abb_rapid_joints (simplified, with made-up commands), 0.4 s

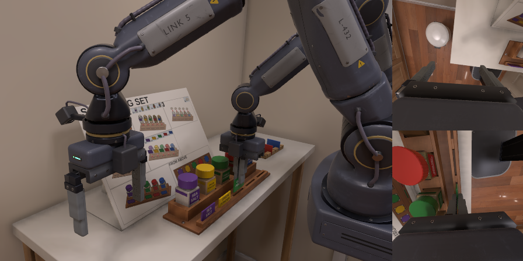R joints -74 66 -40 98 34 45 114, 355 107 63, 0 0 -100, -100 5 0, 3. L joints 8 27 -42 87 4 57 -46, 398 516 157, 0 0 -100, 0 -100 0, 110. Torso joints 576. Base. Camera 59 808 427, 51 -81 -29, -84 -54 3
T_ROB_R: MoveAbsJ [-73.7,65.8,-40.2,98.4,33.7,45.0,113.6], v10, fine, tool0;
T_ROB_R: g_MoveTo 2.9;
T_ROB_L: MoveAbsJ [8.0,27.4,-41.7,87.3,4.2,57.2,-45.9], v10, fine, tool0;
T_ROB_L: g_MoveTo 110.0;
Set_torso [575.8];
Set_base [0.0,0.0,0.0];

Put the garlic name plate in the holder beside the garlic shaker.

T_ROB_R: MoveAbsJ [-73.4,66.1,-39.9,98.6,33.8,44.5,113.2], v10, fine, tool0;
T_ROB_R: g_MoveTo 0.0;
T_ROB_L: MoveAbsJ [8.1,27.5,-41.7,87.2,4.2,57.2,-46.0], v10, fine, tool0;
Set_base [0.2,-0.1,0.0];
